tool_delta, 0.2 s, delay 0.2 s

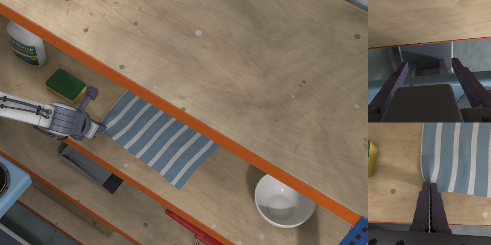R -127 1414 811, 30 86 42, 82 0 -57, 2. L -448 1463 887, 0 100 0, 84 0 -55, 80. Camera 2434, 6 86 51, 100 -7 0

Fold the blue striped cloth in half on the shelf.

R567538465492501497499 L500500500
